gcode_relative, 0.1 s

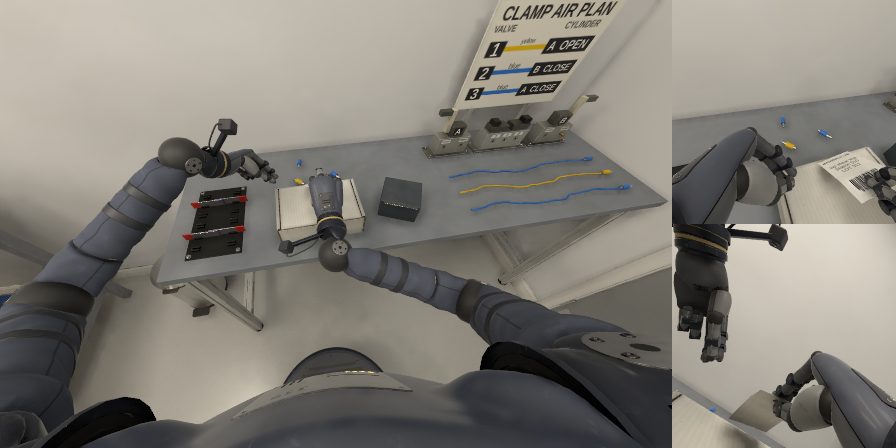R 561 -13 1014, 87 2 -50, 50 3 87, 0, tips 14 39 124, 23 50 126, 6 53 125, -10 42 59, -21 40 53. L 600 109 1010, -4 -62 -78, -99 -6 10, 0, tips 15 -42 124, 24 -51 125, 6 -50 125, -10 -42 60, -22 -40 55. Camera 123 -9 1435, 58 -7 -81, -12 -99 0

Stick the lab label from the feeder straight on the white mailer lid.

T1 G91 G1 X-6.1 Y0.5 Z-8.7 A0.0 B0.0 C-0.2 S0.3
T2 G91 G1 X1.0 Y-8.1 Z-2.0
